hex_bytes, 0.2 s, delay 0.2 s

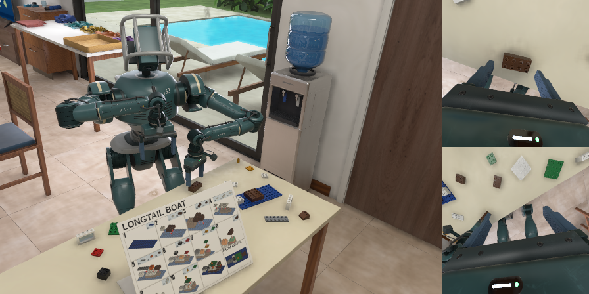R -198 699 1270, 0 100 0, -89 0 -46, 110. L -63 918 1448, 0 100 1, -53 1 -85, 86. Base. Camera 967, 3 46 89, 100 -6 0

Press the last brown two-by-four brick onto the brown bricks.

80080080080080080000081F81389380080080036D800800800
